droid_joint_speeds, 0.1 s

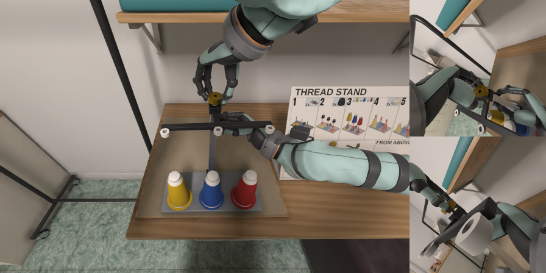R joints 72 72 -65 129 139 22 22, 487 -26 1033, -7 100 6, 100 7 0, 11, tips 13 26 104, 18 50 106, 3 50 105. L joints 151 28 -102 83 153 -124 167, 485 -23 1105, 3 0 -100, -64 -77 -1, 23, tips 13 -22 104, 20 -57 105, 5 -57 105. Torso joints 159. Base. Head 0 31. Camera 208 -2 1274, 71 0 -71, 0 -100 0

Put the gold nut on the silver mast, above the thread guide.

[-0.05, -0.03, 0.01, -0.03, -0.04, -0.02, 0.01, 1.00, 0.000, 0.000, 0.000, 0.000, 0.000, 0.000, 0.000, 0.000, 0.000, -0.27, 0.04, 0.33, 0.02, -0.04, -0.37, 0.32, 0.90, 0.000, 0.000, 0.000, 0.000, 0.000, 0.000, 0.000, 0.000, 0.000, 0.010, 0.000, 0.000, 0.00, 0.00, 0.00]
